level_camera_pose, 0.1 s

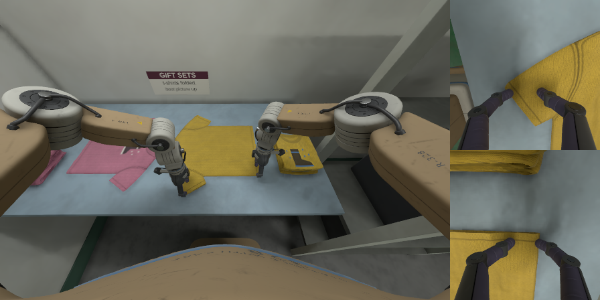R 148 599 353, 0 100 0, 0 0 -100, 34, tips 0 -25 146, 0 25 147. L -167 600 269, 0 100 0, 0 0 100, 40, tips 0 28 146, 0 -28 147. Base. Head 0 52. Camera 619, 0 79 61, 100 0 0
R537650338500600500500500400034t500500500i500500500 L458650317500600500500500600040t500500500i500500500 B500500500 E500500

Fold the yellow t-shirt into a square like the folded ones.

hold
